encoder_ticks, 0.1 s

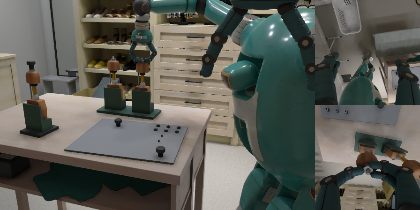R joints 108 98 -95 102 101 -89 37, 416 -461 244, 0 -12 -99, 98 -21 2, 11, tips 0 -15 129, 12 11 130, -12 13 130. L joints 107 113 -67 111 -62 111 -7, 300 437 381, -1 0 -100, 82 -58 -1, 126, tips 0 75 145, 12 -74 147, -12 -74 147. Torso joints 474. Base. Camera 485 837 466, -10 -95 -31, -99 10 0
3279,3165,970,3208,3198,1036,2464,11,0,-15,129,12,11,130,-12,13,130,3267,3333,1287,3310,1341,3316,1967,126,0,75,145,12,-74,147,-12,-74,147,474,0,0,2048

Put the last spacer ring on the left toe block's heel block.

3278,3165,970,3209,3198,1037,2461,0,0,-11,128,12,9,128,-12,8,128,3267,3332,1287,3310,1341,3317,1967,126,0,75,145,12,-74,147,-12,-74,147,473,0,0,2048
